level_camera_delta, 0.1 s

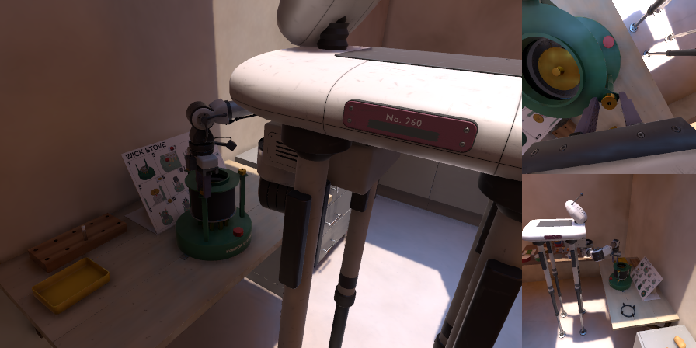R -152 485 883, -1 100 1, 53 1 -85, 36. Base. Camera 725, 1 44 90, 100 -3 0

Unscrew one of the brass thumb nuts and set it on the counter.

R500500500500500500467 B500500500
